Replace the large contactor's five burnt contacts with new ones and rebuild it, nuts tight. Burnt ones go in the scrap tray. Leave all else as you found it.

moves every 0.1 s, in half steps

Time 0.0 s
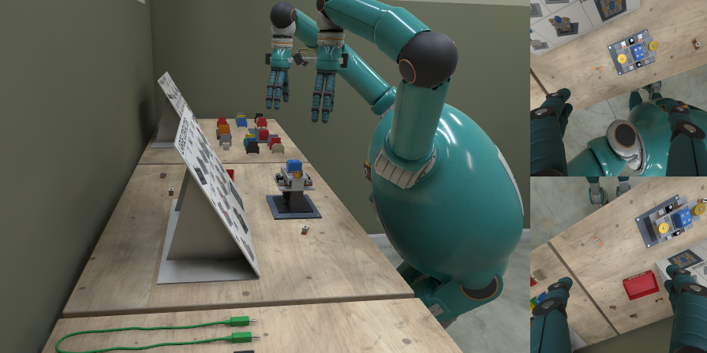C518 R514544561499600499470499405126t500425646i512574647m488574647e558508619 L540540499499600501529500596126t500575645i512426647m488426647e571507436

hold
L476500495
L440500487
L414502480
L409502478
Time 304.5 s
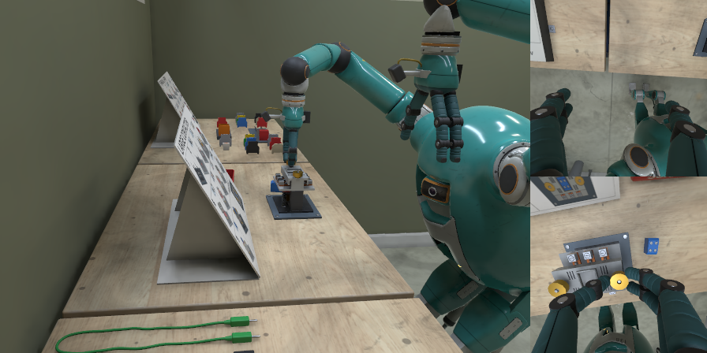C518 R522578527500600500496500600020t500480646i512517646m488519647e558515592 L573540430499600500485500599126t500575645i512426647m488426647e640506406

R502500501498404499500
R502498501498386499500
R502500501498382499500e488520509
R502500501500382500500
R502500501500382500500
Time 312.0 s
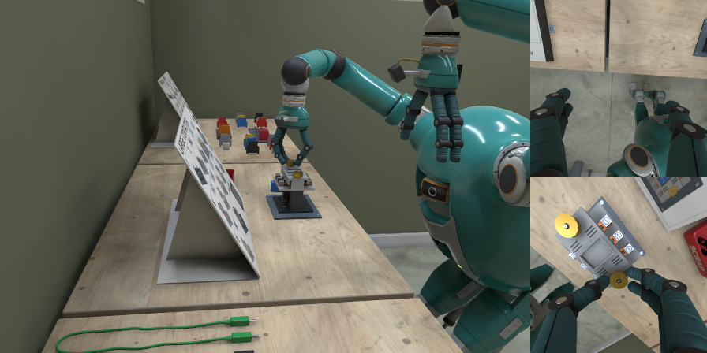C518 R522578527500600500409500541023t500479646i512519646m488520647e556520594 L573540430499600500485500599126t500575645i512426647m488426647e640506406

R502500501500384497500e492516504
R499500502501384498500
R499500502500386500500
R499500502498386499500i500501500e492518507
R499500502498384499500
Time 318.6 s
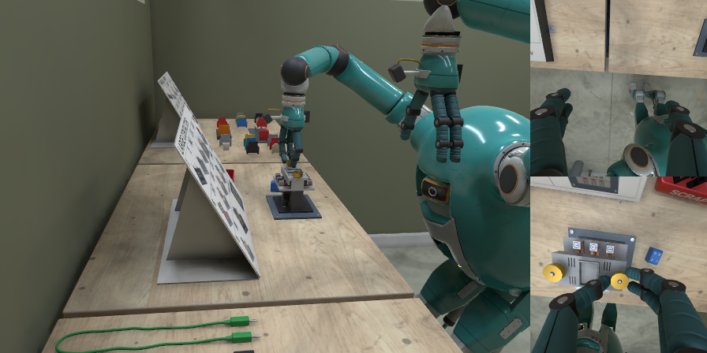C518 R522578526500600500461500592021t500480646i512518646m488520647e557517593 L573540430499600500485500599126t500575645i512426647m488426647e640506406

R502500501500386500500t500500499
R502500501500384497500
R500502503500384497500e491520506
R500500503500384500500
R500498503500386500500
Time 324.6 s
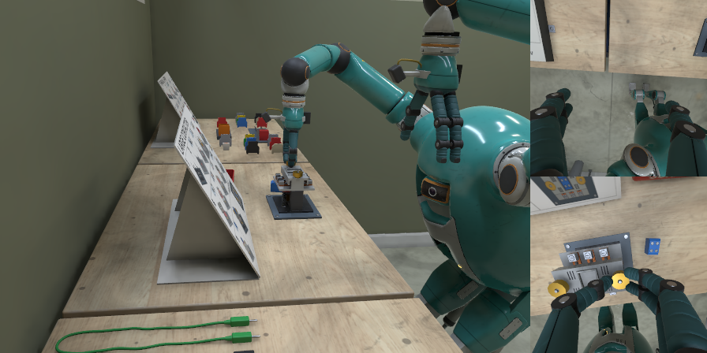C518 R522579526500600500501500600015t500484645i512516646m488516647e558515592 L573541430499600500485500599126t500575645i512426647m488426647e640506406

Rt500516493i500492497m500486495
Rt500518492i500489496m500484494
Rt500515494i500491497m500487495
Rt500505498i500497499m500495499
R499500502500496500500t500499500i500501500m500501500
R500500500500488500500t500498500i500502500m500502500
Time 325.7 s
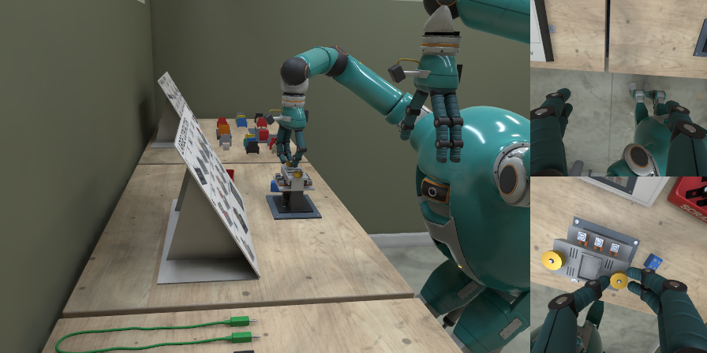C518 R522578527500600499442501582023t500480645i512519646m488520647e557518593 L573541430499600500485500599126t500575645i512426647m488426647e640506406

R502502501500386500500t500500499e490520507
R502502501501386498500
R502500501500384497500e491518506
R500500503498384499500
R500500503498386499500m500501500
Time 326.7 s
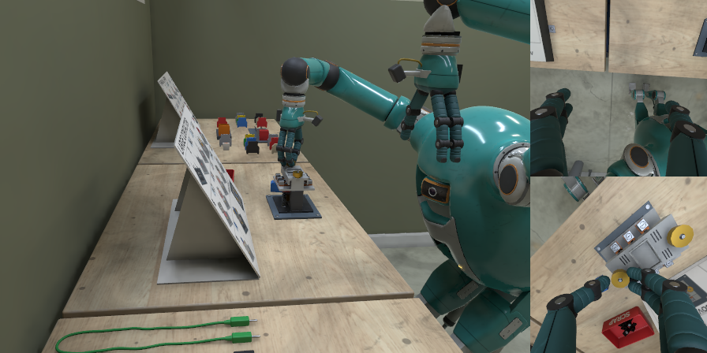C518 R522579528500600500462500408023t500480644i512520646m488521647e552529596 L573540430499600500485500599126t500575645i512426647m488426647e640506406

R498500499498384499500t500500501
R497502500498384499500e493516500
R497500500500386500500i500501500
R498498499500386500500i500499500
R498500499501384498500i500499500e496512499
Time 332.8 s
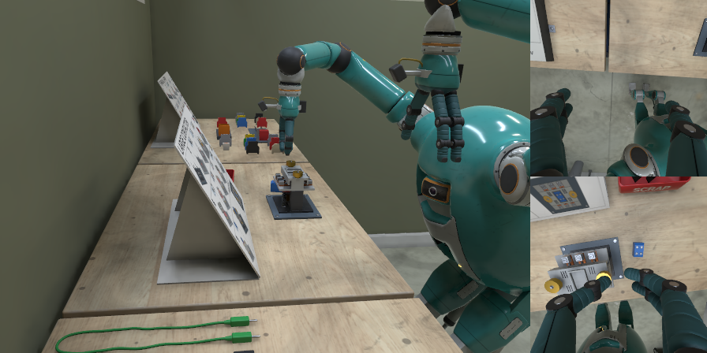C518 R518572536499600500497500600028t500478644i512519645m488527647e560515597 L573540430499600500485500599126t500575645i512426647m488426647e640506406

R469540574501492498500t500493502
R477574553500490500500i500504502
R485584536500490500500i500502501
R491576526500492500500
R495556514
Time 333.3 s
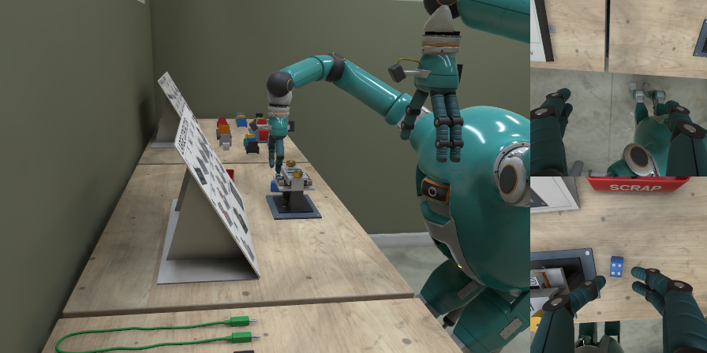C518 R513591548500600500489500599035t500473645i512525647m488527647e559523606 L573540430499600500485500599126t500575645i512426647m488426647e640506406

R499536504500498500500
R500516500
R500506500
hold
hold
hold
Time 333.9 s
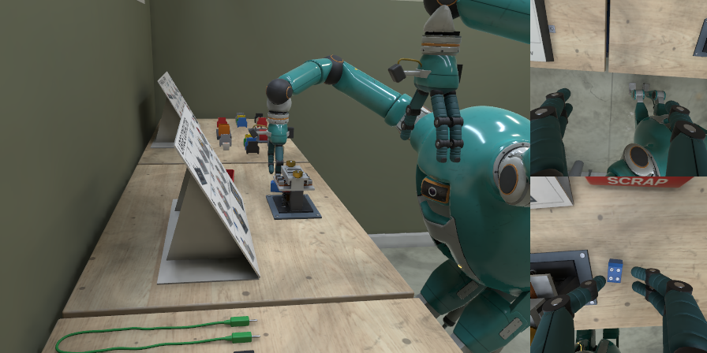C518 R513594548500600500489500599035t500473645i512525647m488527647e558525607 L573540430499600500485500599126t500575645i512426647m488426647e640506406

R502520494500516500500e499496494
R503540490500530500500
R504540491500524500500
R502530497
R500516500
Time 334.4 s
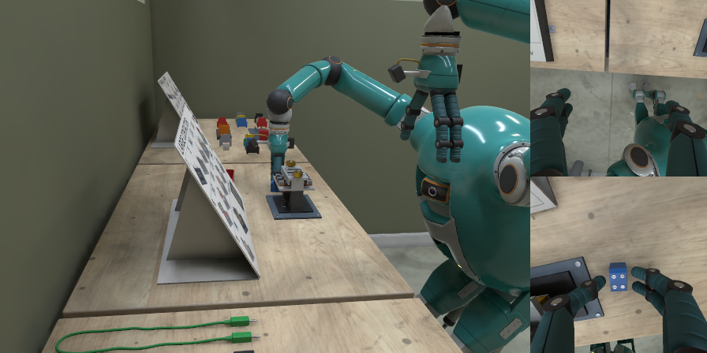C518 R514602546500600500504500600035t500473645i512525647m488527647e557526606 L573541430499600500485500599126t500575645i512426647m488426647e640506406

hold
hold
hold
Rt500505500i500495500m500495500
hold
Rt500505500i500495500m500495500
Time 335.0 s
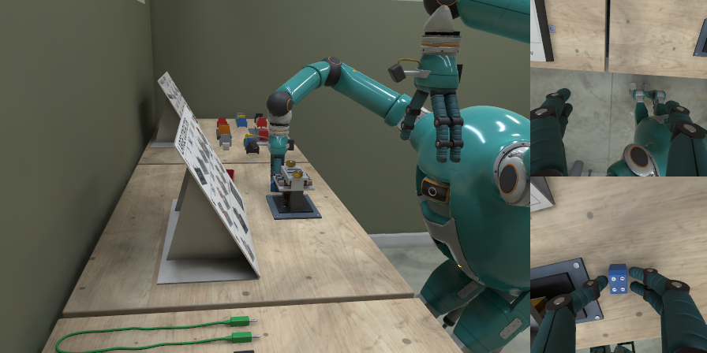C518 R514602546500600499504501600028t500477645i512522647m488523647e556526606 L573540430499600500485500599126t500575645i512426647m488426647e640506406

Rt500505500i500495500m500495500
Rt500505500i500495500m500495500
Rt500505500i500495500m500495500
Rt500500499i500499500m500495500
Rt500514494i500489496m500490496
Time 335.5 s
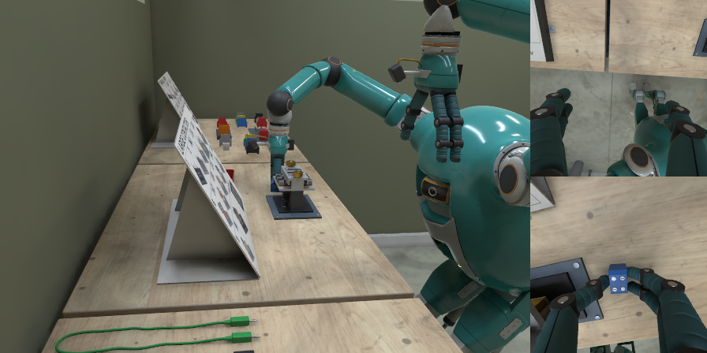C518 R514602546500600499504501600021t500480646i512518647m488518647e556526606 L573540430499600500485500599126t500575645i512426647m488426647e640506406

Rt500527486i500479491m500480491
Rt500537478i500471485m500472486
R500496500
R500486500
R500476500t500534480i500471486
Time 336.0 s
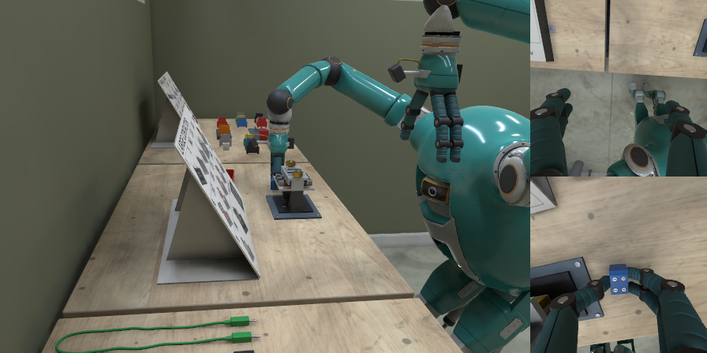C518 R514600546500600499504501600017t500483644i512517646m488517646e557526606 L573540430499600500485500599126t500575645i512426647m488426647e640506406

R500470500
R500474500
hold
R500498500
R500500500
hold
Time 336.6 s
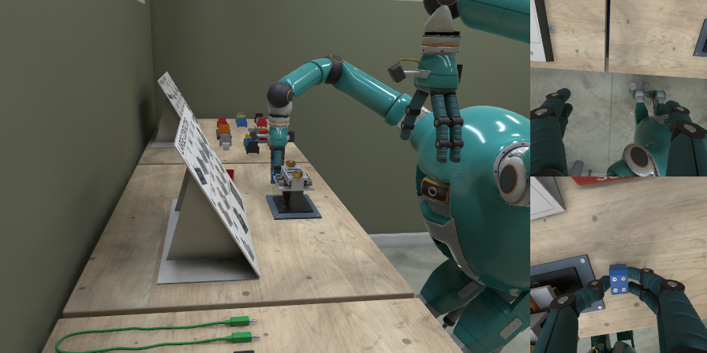C518 R514596546500600499504501600017t500483644i512517646m488517646e558525606 L573540430499600500485500599126t500575645i512426647m488426647e640506406

R501478496502498501500
R502440491502496501500
R502412487502492501500e515464484
R505404484503492500500
R509410474504492501500
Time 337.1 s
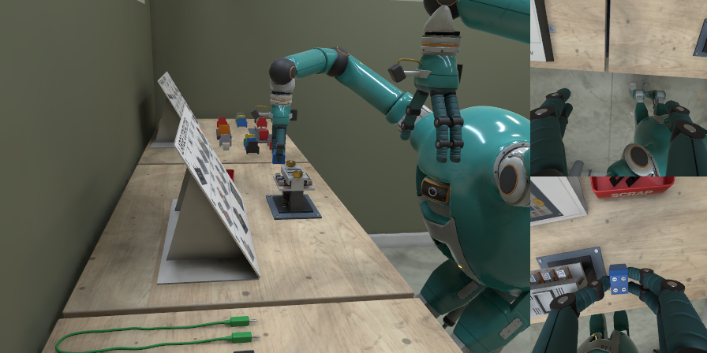C518 R515578543499600501499499600017t500483644i512517646m488517646e560518603 L573540430499600500485500599126t500575645i512426647m488426647e640506406

R513420457504492501500
R520442437503492500500
R525468421503492500500e498476436
R529490412503492502500
R529506409503492502500
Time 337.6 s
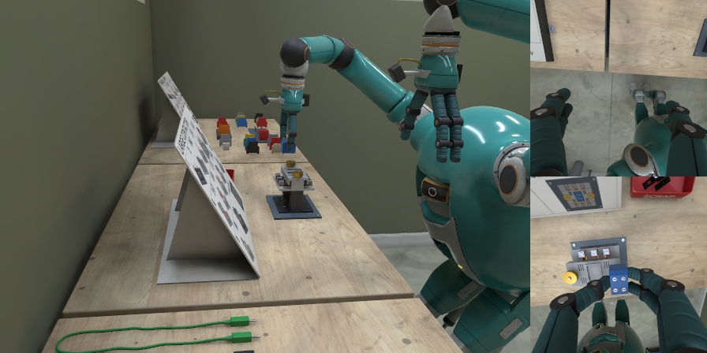C518 R521567524498600504491495599017t500483644i512517646m488517646e560512588 L573540430499600500485500599126t500575645i512426647m488426647e640506406

R523520427502494501500
R514530455500496500500
R506528482
R504514495
hold
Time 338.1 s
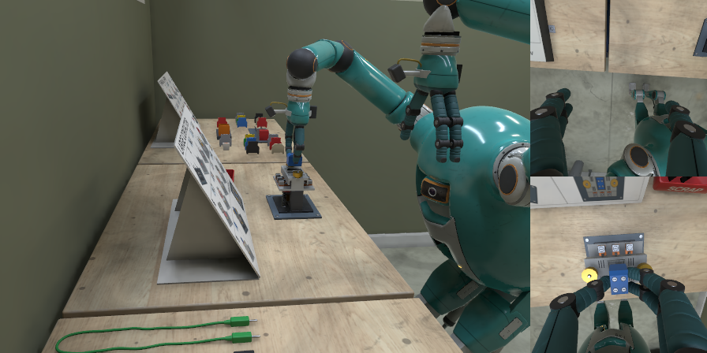C518 R524573515498600505488495599017t500483644i512517646m488517646e558513580 L573540430499600500485500599126t500575645i512426647m488426647e640506406

hold
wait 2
R500508500i500471485m500472486
R502516497
R502518497503498500500
R500514497
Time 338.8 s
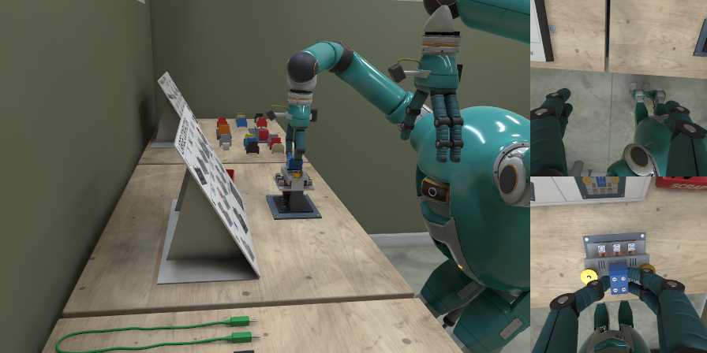C518 R524575515498600505488494599017t500483644i512517646m488517646e557514579 L573540430499600500485500599126t500575645i512426647m488426647e640506406

R498512499
R499512502
R499514502
R500516500e500498500
R500522500
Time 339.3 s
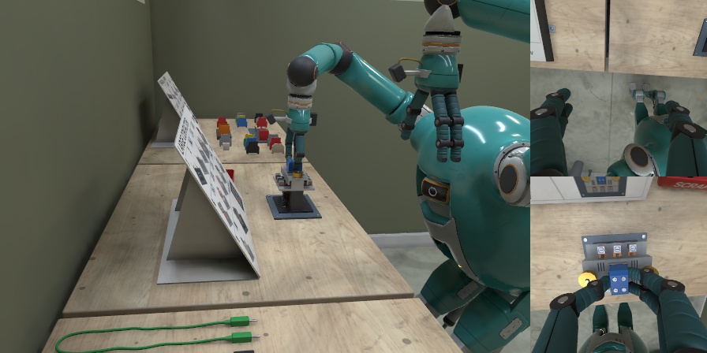C518 R524577515497600505488494599017t500483644i512517646m488518646e557514579 L573540430499600500485500599126t500575645i512426647m488426647e640506406

R500528500t500533481i500470485
R500528500t500533480i500471486
R499528502
hold
hold
R499518502
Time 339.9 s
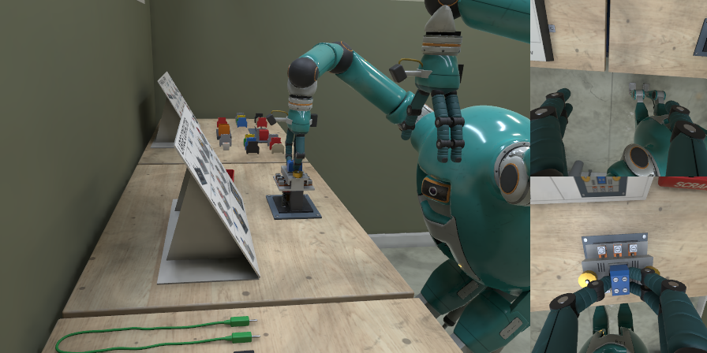C518 R524578515497600505488494599017t500484643i512518646m488518646e557514579 L573540430499600500485500599126t500575645i512426647m488426647e640506406

R499510502
R499504502
R499498502
hold
R500498500
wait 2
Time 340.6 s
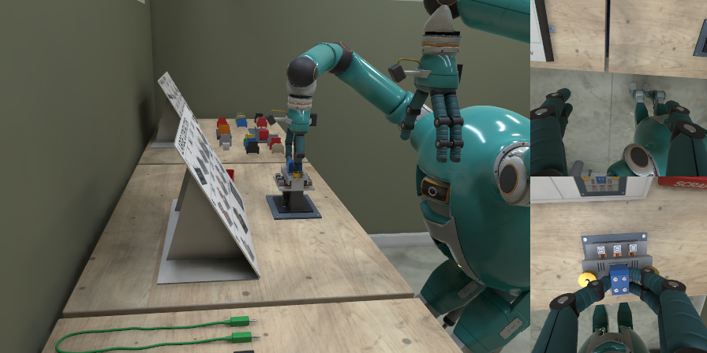C518 R524577515498600506488494599017t500484643i512518646m488518646e557514579 L573540430499600500485500599126t500575645i512426647m488426647e640506406

R500498500500498500500t500518492i500484495m500485495
Rt500499500i500499500m500499500
R499496502t500499500i500501500m500501500
R499492502t500498500i500502500m500503500
R502472501500502500500t500498499i500503499m500504499
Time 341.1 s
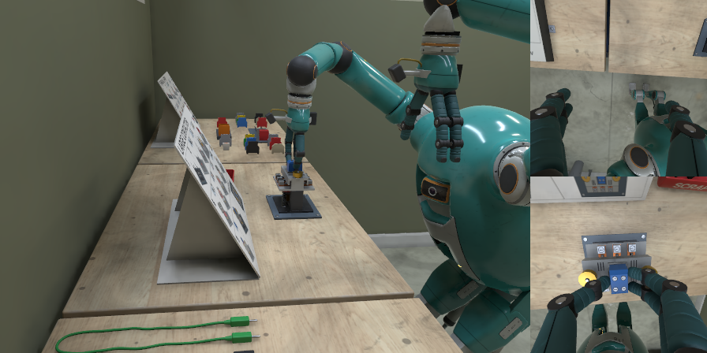C518 R524576515498600506487494599023t500480644i512520647m488520646e557514579 L573540430499600500485500599126t500575645i512426647m488426647e640506406

R505448506t500492500i500509500m500508500
R513428520t500481501i500517500m500516500
R523418533t500478502i500521501m500520501e531466526
R530412543t500483501i500516500
R536416552
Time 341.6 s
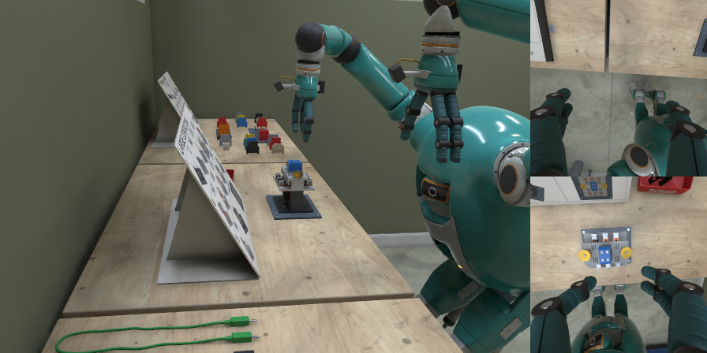C518 R529555523498600506488494599065t500459645i512541647m488540647e563507585 L573540430499600500485500599126t500575645i512426647m488426647e640506406

R543434565t500496500e524490564
R552456577e524500578
R557480583e526506588
R560500586e524522594
R561516589e523536595
